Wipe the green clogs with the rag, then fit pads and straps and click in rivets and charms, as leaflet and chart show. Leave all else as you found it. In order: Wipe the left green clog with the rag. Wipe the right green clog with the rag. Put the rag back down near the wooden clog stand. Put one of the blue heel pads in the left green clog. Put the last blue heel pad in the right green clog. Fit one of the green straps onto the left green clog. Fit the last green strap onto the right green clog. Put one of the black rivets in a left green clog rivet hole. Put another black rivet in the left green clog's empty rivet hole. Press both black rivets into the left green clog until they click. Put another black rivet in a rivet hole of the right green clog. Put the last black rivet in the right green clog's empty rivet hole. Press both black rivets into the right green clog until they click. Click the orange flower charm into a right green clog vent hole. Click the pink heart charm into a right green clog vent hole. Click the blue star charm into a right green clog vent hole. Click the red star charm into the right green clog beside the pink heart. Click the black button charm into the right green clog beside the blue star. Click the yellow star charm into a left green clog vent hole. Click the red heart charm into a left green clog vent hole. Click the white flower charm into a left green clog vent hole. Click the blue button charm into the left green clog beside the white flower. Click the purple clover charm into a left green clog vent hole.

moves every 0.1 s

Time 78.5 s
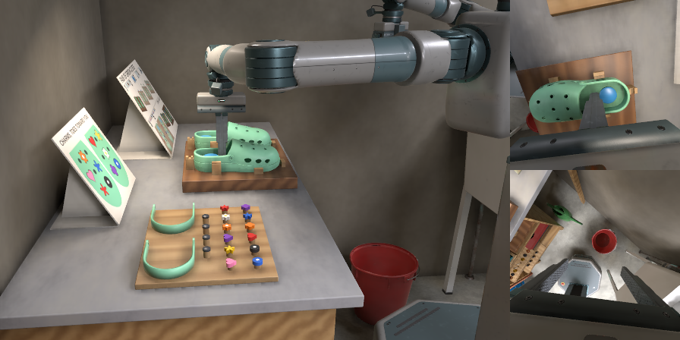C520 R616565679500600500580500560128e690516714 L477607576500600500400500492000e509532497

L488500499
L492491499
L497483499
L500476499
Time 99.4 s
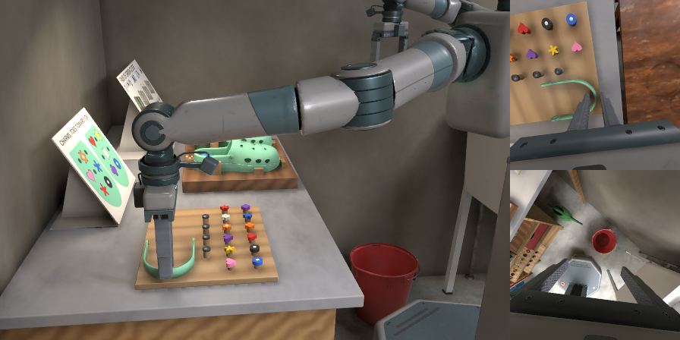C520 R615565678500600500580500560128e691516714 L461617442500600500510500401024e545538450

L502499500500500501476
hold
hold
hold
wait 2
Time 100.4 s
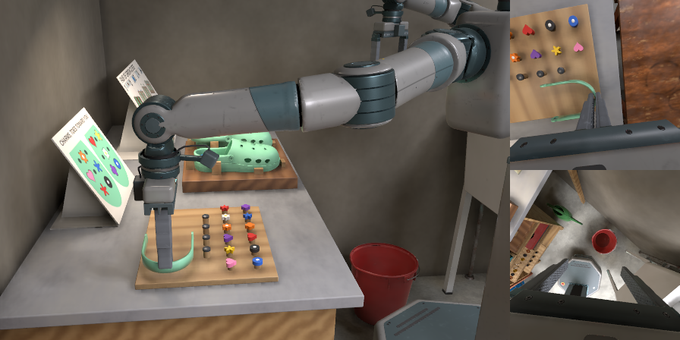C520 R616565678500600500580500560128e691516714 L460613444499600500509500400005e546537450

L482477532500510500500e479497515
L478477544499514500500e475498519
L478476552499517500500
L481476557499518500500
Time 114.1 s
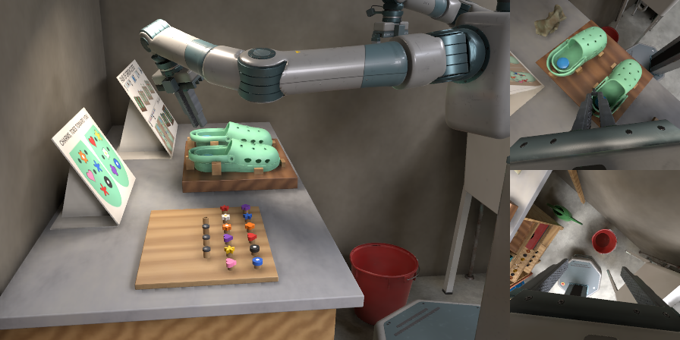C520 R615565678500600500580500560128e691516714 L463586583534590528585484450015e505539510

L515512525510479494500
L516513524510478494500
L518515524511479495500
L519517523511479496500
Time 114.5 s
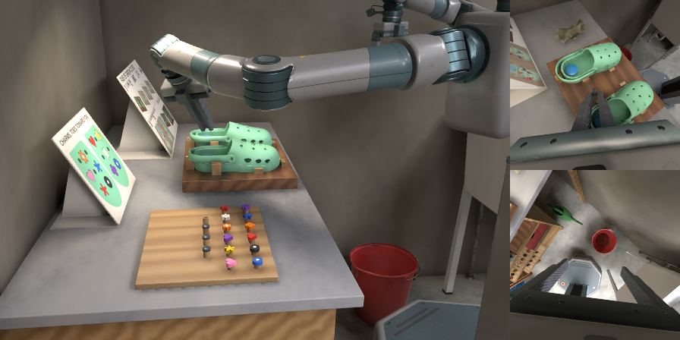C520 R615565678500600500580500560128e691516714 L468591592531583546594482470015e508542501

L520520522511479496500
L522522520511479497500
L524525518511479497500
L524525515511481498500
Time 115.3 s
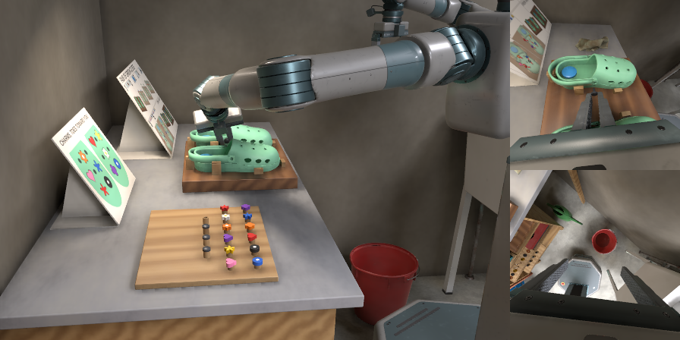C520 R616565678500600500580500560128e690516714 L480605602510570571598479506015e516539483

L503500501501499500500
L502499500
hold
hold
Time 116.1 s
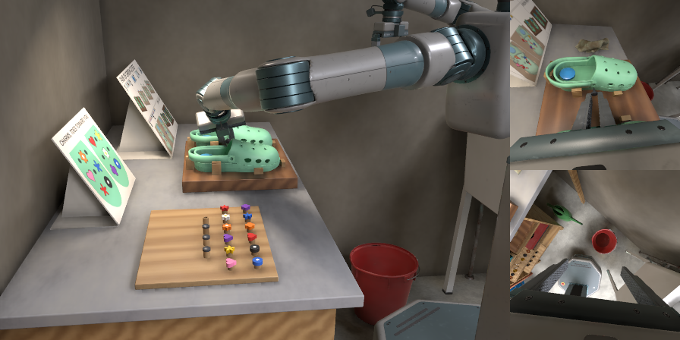C520 R615565678500600500580500560128e690516714 L481606605510569572598479507015e515540484

L500499509
L500499508
L500499508
L500499508
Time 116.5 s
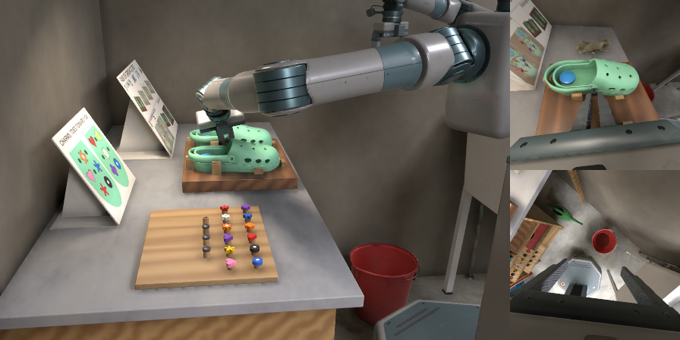C520 R615565678500600500580500560128e690516714 L480606608510569572598479507015e514542487

hold
L500498504500500500500
L500498503
hold
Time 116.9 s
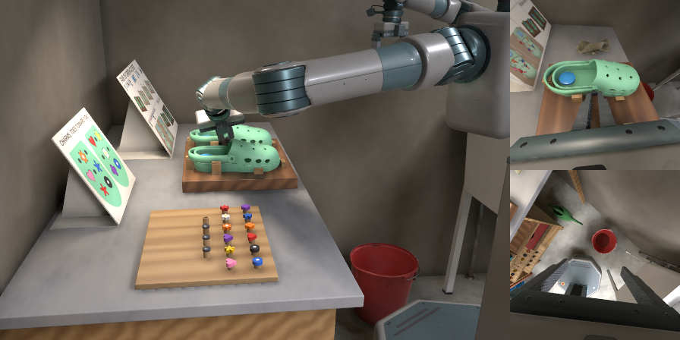C520 R616565678500600500580500560128e690516714 L480606609510569571598479507015e514542488

hold
L501498501
L501498500
hold
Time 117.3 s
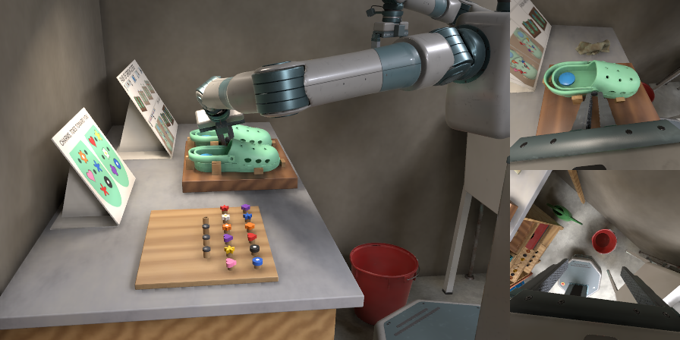C520 R615565679500600500580500560128e691516714 L480606610510569572598479507015e514542488

hold
hold
hold
hold
hold
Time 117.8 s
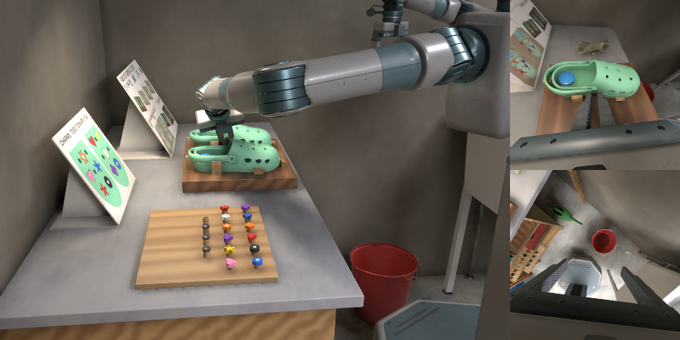C520 R615565679500600500580500560128e690516714 L480606609510569572598479507015e514542488

L501499500500500500512
hold
hold
hold
L502496496
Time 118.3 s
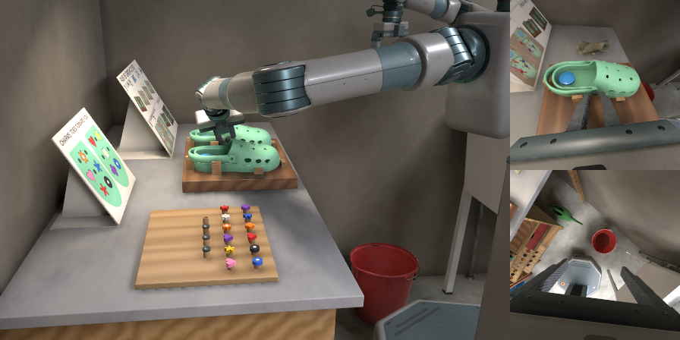C520 R615565678500600500580500560128e690516714 L480606609510569572598479507027e514542488

L502491490
L496482484498501500500
L486472481495503501500
L473467477490506501500
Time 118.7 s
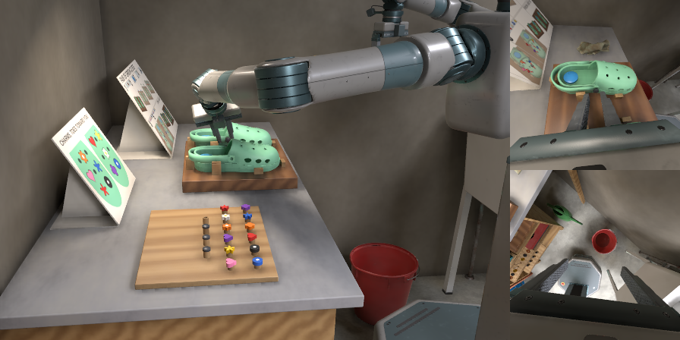C520 R616565678500600500580500560128e690516714 L477600604511571569598480506027e515540485

L463468471485508501500
L459474463481510501500
L461480455479511502500e485501533
L467486451479511503500e486498531
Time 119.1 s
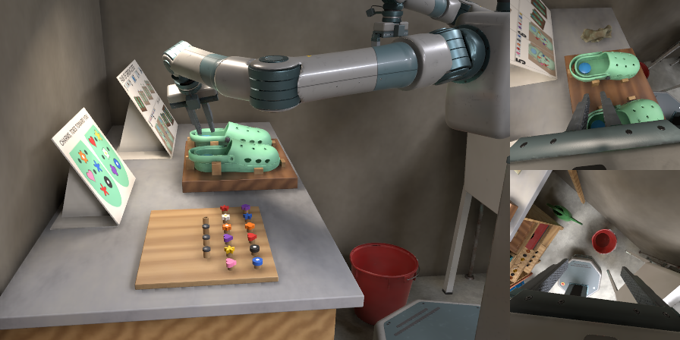C520 R615565679500600500580500560128e690516714 L464592592517584551598481498027e511540493

L472490449478511503500e489495528
L477493449478511504500
L481496449478511505500
L485499449478512505500
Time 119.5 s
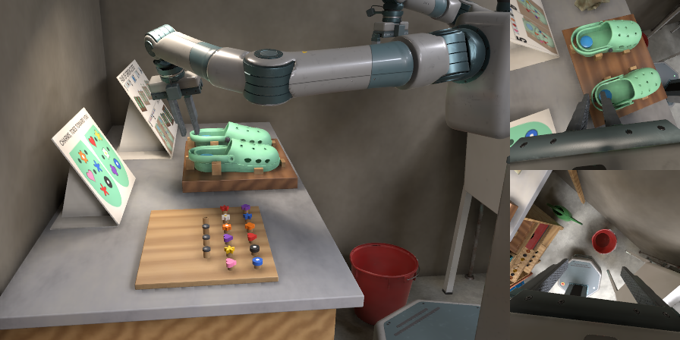C520 R615565679500600500580500560128e691516714 L456590575518594528598484489027e508538500

L488500449478512506500
L490501450478512506500
L492503450478511507500
L494504451478511508500
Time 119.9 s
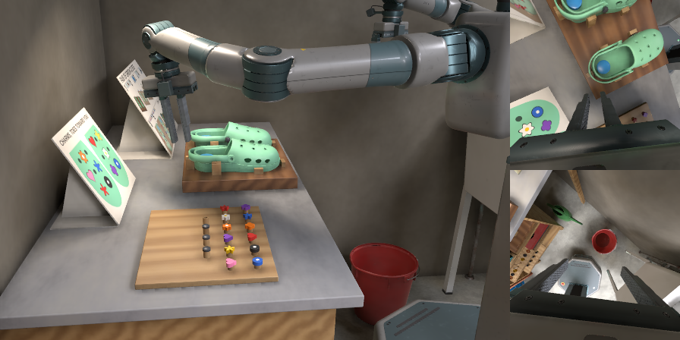C520 R615565679500600500580500560128e691516714 L452591558513599502597487480027e507537502

L495505451479511508500
L497505452479512509500
L498505451480512509500
L500506451480512509500
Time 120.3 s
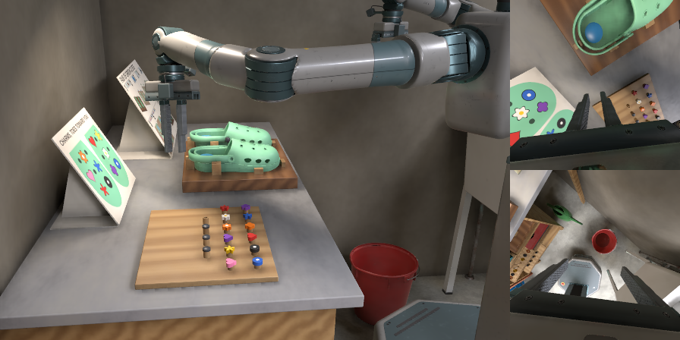C520 R615565679500600500580500560128e691516714 L450593541501597477595491469027e509536498

L502507451481511510500
L504508451481511510500
L506508451481511511500
L508509451482512511500
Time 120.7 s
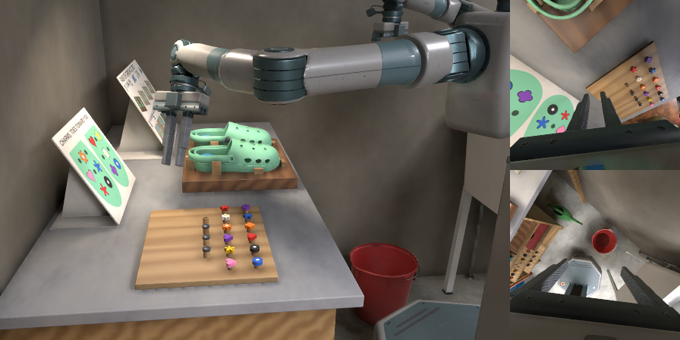C520 R615565678500600500580500560128e691516714 L451596525486589456591494458027e513536488

L510510451482512512500
L513511449483511512500
L516513449483511512500
L521514448483511513500
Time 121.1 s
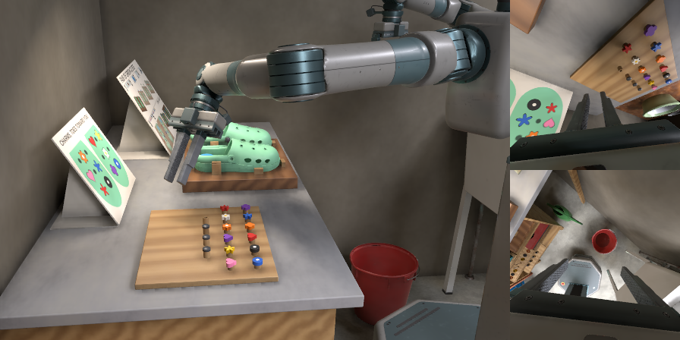C520 R616565678500600500580500560128e691516714 L455601507467575443585497447027e520533476

L526516448484511513500
L532516450485511513500
L537516455487510512500e520487477
L537514464489508510500
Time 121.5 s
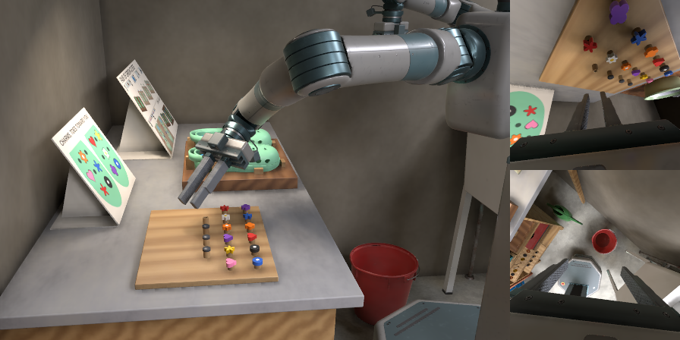C520 R616565678500600500580500560128e690516714 L466607491448557436577500437027e528527466

L532512473492506508500
L523508483494504505500
L513504491
hold
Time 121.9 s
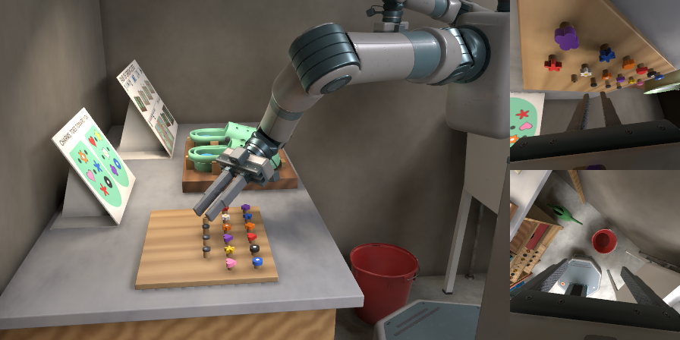C520 R615565679500600500580500560128e690516714 L473610485442550436574500433027e531525463

hold
L502499499
hold
L502500500
L502504501
L503510501
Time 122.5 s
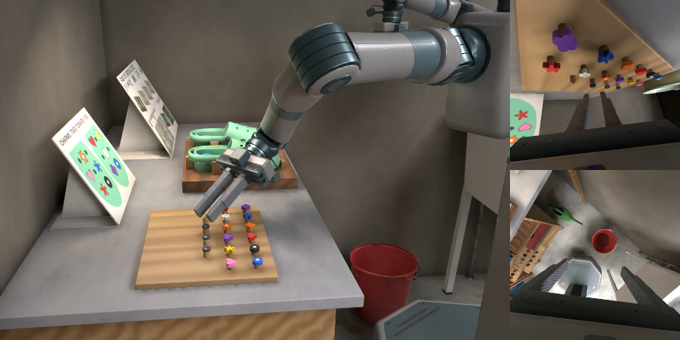C520 R615565678500600500580500560128e690516714 L473610485442550435574500433027e531525463

L502513501
L502512501
L501507501
hold
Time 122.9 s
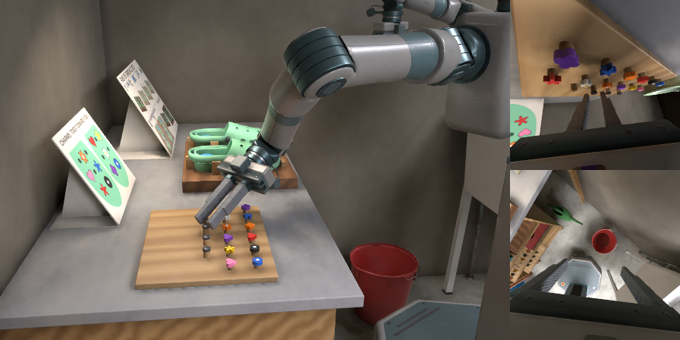C520 R615565678500600500580500560128e690516714 L473615486442550435575500433027e529527465

hold
hold
L501499500500500501473
hold
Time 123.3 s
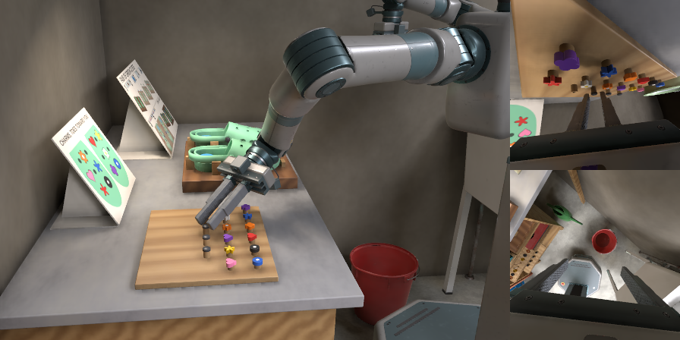C520 R616565678500600500580500560128e690516714 L473615486442550435575500433015e529527465

hold
hold
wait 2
L501497500
L501490500501500499500
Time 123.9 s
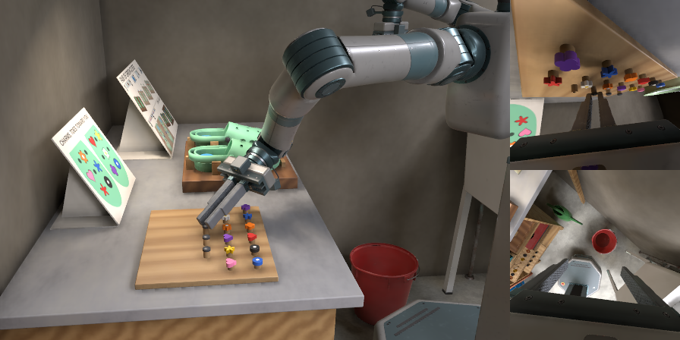C520 R615565678500600500580500560128e690516714 L473615486442550435574500433015e529527466

L499481502501501499500
L492472510502505497500
L484465520504509495500
L477460531506514493500
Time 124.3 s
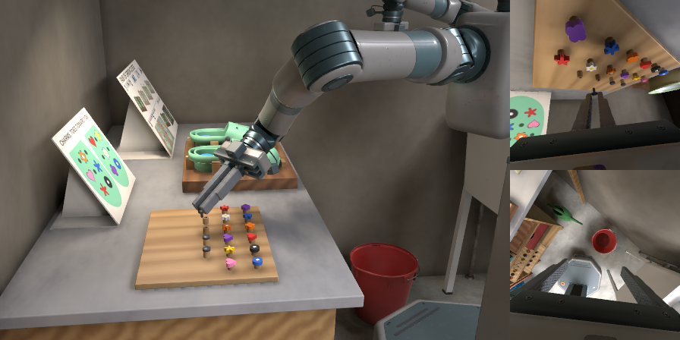C520 R616565678500600500580500560128e690516714 L470606490441554441570499429015e532524462

L475458540507517491500
L476460546507519490500e509496492
L479464550507520489500
L483470552506520488500
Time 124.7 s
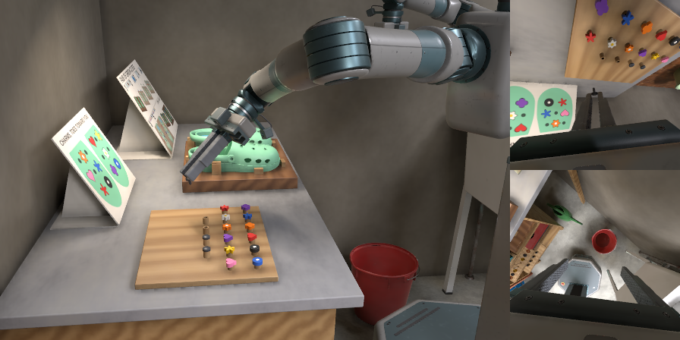C520 R616565678500600500580500560128e690516714 L462593505437566459553497415015e535521459

L486474552506520487500
L489478552505520487500
L491481552504520487500
L493484552503520487500
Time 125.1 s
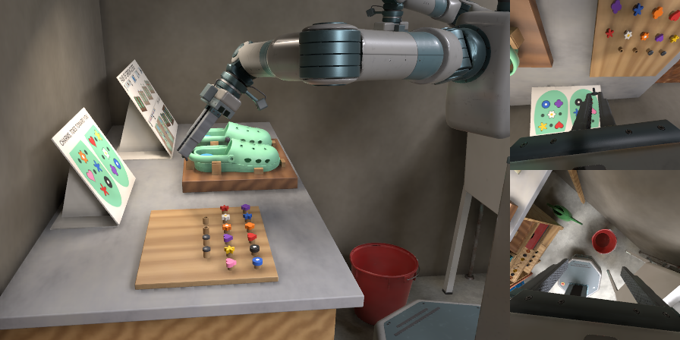C520 R615565678500600500580500560128e690516714 L457586523441578477532495405015e533523461

L494486551502520486500
L496488550501520486500
L497489549501520486500
L498491549500520486500
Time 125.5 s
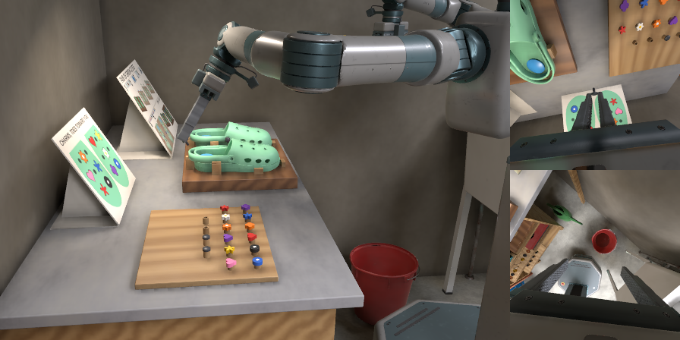C520 R615565679500600500580500560128e690516714 L455583540452587490508493401015e526527469

L499492549499520487500
L500493548498520487500
L500494548497519487500
L501495548496519487500
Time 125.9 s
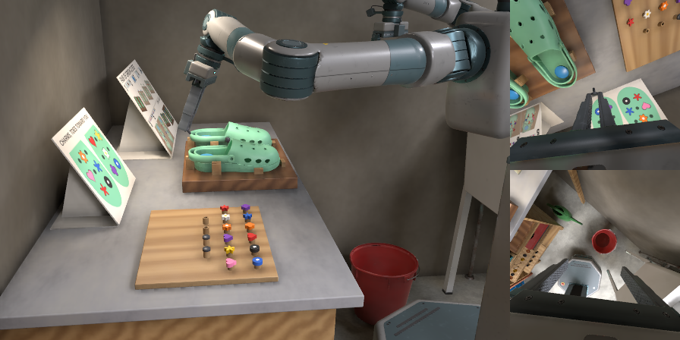C520 R615565678500600500580500560128e690516714 L455581557465594498483491402015e517532481

L502497548495519487500
L503497548494520488500e474512558
L503499548493520488500e476509562
L504499548492520489500
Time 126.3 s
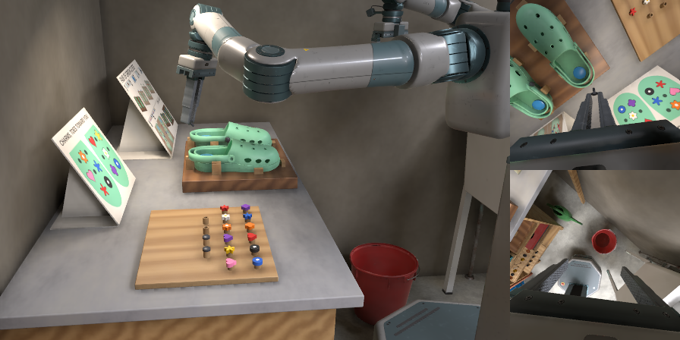C520 R615565679500600500580500560128e690516714 L455580573480598498459489409015e508537499

L505500549492519489500
L506501548491519490500
L507502549490519490500e488492569
L508504549490520491500e491485568
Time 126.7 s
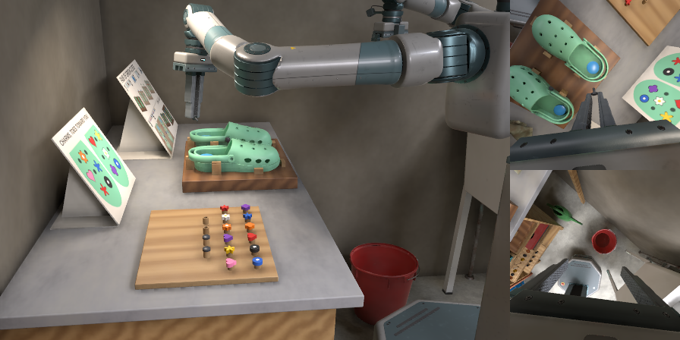C520 R615565679500600500580500560128e690516714 L456582590492599490438487423015e503537522

L509505550489520492500e495480568
Re499500500 L510506550489520493500e500477570
L511507550489520493500e504475572
L512509550488519494500e509480576
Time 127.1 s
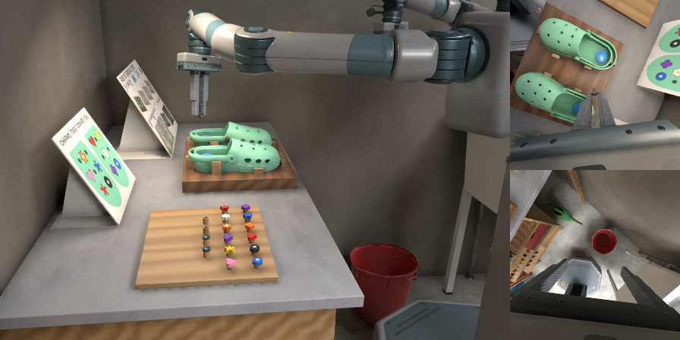C520 R616565679500600500580500560128e690516714 L459585607498597478420485441015e502530544

L513511551488519495500e514485581
L516515552487519496500e520493585
L518518553487520497500e527500584
L522522552487520497500
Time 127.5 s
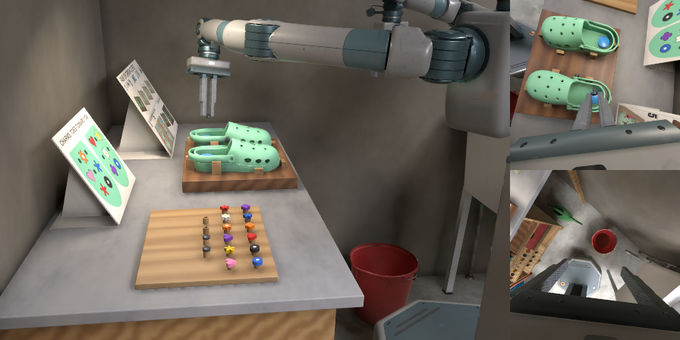C520 R615565679500600500580500560128e690515714 L464590625497593464409483463015e507526571

L525527550487519498500
L528530545488518499500
L530532538489516500500
L526528529492513500500
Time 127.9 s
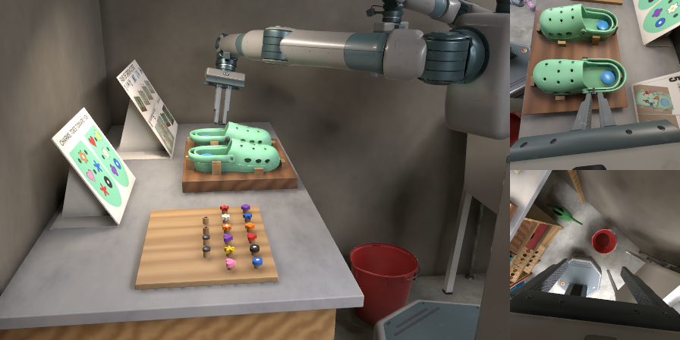C520 R616565679500600500580500560128e690516714 L473601640490587452403481486015e519532595

L521523520494509500500
L513513511497505500500
hold
L503501500500501500500
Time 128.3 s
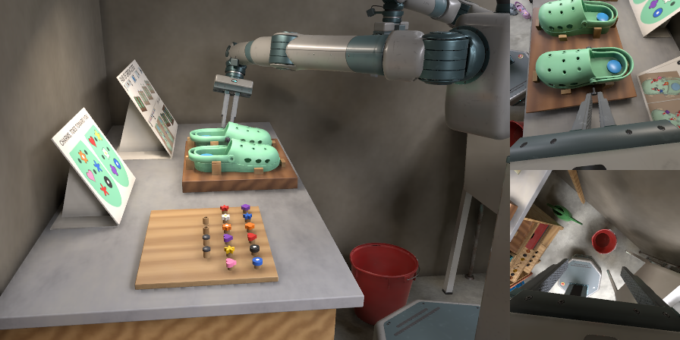C520 R616565679500600500580500560128e690516714 L477605645487585449402480492015e525537603

hold
hold
hold
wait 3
L501499497
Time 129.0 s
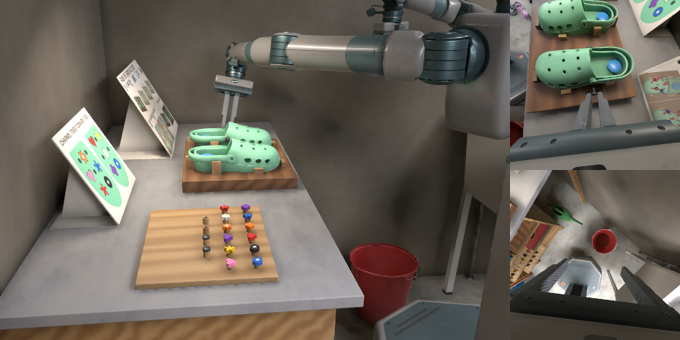C520 R616565679500600500580500560128e690516714 L477606645487585449402481493015e525537603

hold
hold
hold
L501499494
L501499490500500499500
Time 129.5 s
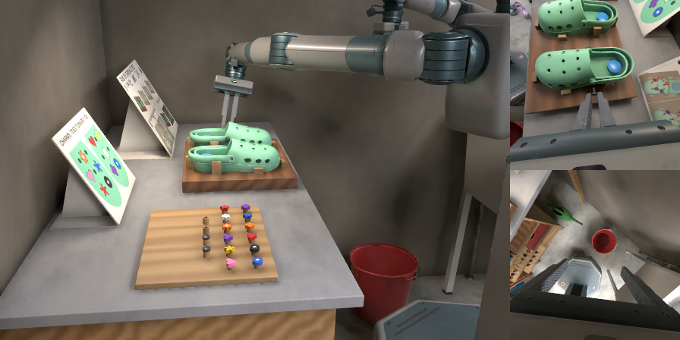C520 R616565679500600500580500560128e690516714 L477606644487585449402480493015e524537602

L501499487
L502499488
L502499490
L503499492
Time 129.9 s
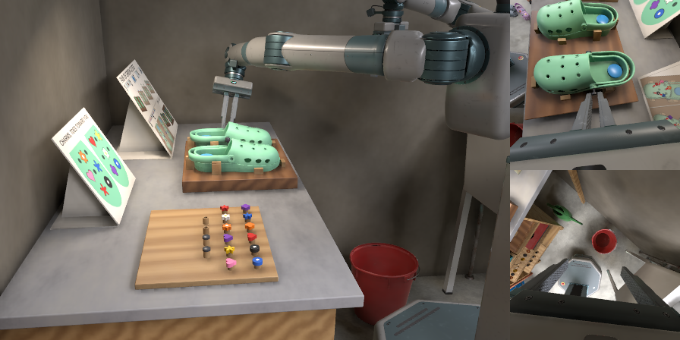C520 R616565679500600500580500560128e690516714 L477606641487585449402481493015e520536597

L503499492
L503498491
hold
L502499495
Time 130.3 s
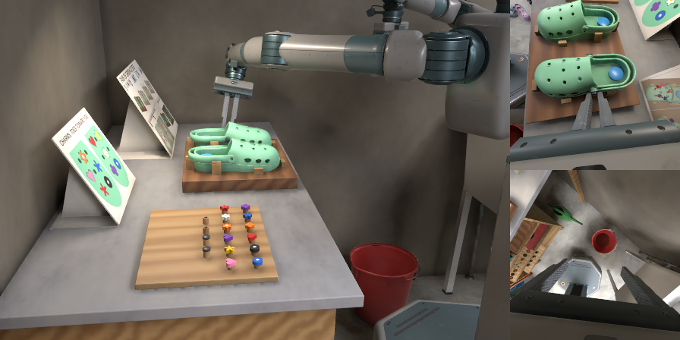C520 R616565679500600500580500560128e690516714 L477606638487585449402481493015e518535594

hold
hold
hold
L502499498499500500516
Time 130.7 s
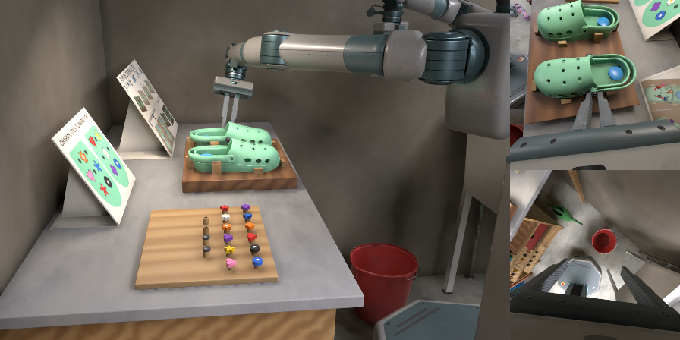C520 R616565679500600500580500560128e690516714 L477606638487585449402481493016e518535594

hold
hold
hold
L501498503
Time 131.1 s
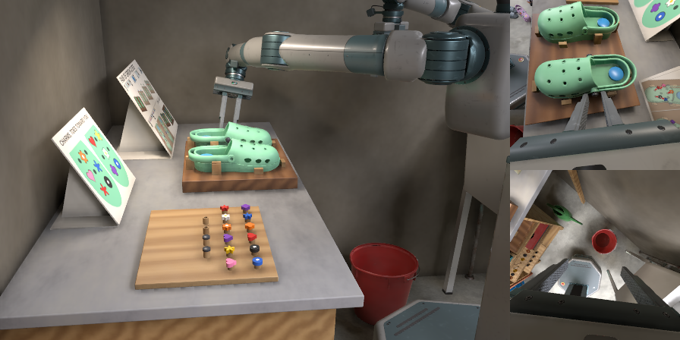C520 R616565679500600500580500560128e690516714 L477606638487585449402481493031e518536594

L501495509
L501489513
L501481511
L501479506
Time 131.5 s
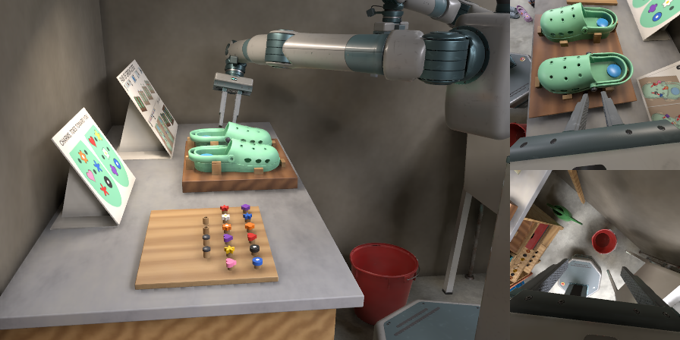C520 R616565679500600500580500560128e690516714 L477602642488585448402481493031e522535599

L501485501
hold
hold
hold
hold
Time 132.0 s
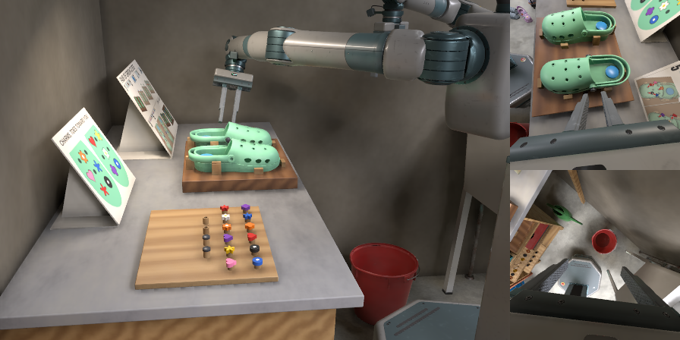C520 R616565679500600500580500560128e690516714 L477600642487585449402481493031e522533600

L500492498502504500540
L499485497503508499540
L497476496505513499540
L496472496505516498540e486475475
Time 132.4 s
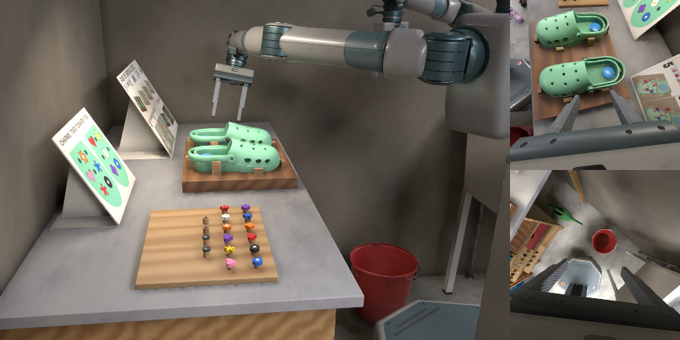C520 R616565679500600500580500560128e690516714 L476595642483587453402482502087e519530595

L496469495506519497540e485470471
L497469495506520496524e486474471
L497471493506521495500e486480468
L497472493506521495500e487484469
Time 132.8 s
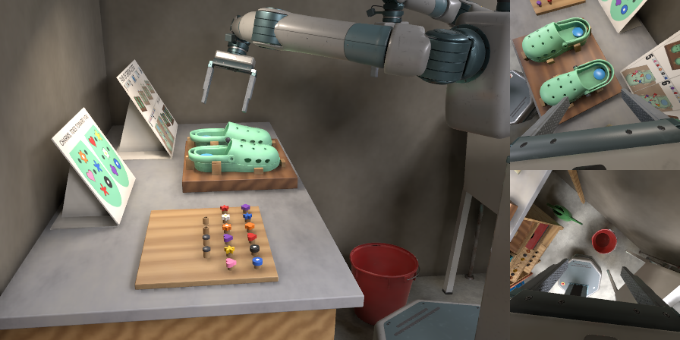C520 R616565679500600500580500560128e691516714 L475585640477590464404485525126e513520583

L497474492506521495500e488486469
L497475492506521495500e490486469
L498476490506521495500e490489469
L498478489505521494500
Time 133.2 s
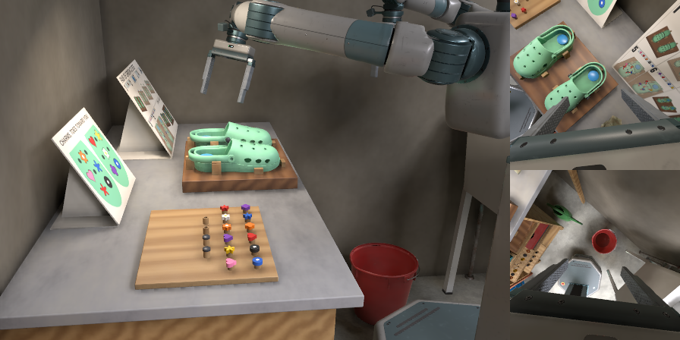C520 R616565679500600500580500560128e691516714 L473577638474594477413488547126e509515571

L499480486505521494500
L500485484504521494500
L501491482504522493500
L503498482503522493500
